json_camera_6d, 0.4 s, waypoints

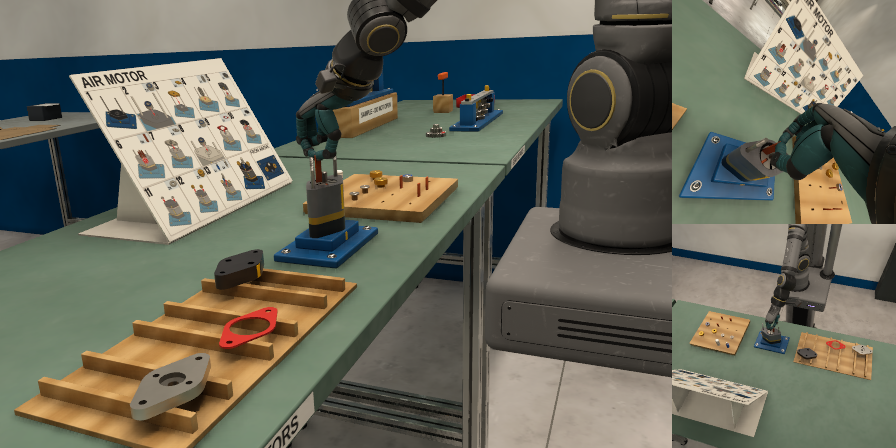R -26 -90 911, 2 95 32, -66 -23 72, 0, tips 15 32 90, 16 44 92, 5 38 53. Base. Camera 306, -5 -96 -29
{"arm": {"position": [-0.026, -0.090, 0.911], "rotation": [-0.751, 0.227, -0.620, -0.660, -0.229, 0.715], "gripper": 0.000, "thumb": [0.015, 0.032, 0.090], "index": [0.016, 0.044, 0.092], "middle": [0.005, 0.038, 0.053]}, "base": [0.000, 0.000, 0.000]}

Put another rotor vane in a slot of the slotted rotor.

{"arm": {"position": [-0.026, -0.086, 0.916], "rotation": [-0.750, 0.227, -0.621, -0.661, -0.229, 0.715], "gripper": 0.000, "thumb": [0.015, 0.037, 0.088], "index": [0.017, 0.039, 0.089], "middle": [0.005, 0.038, 0.053]}, "base": [0.000, 0.000, 0.000]}
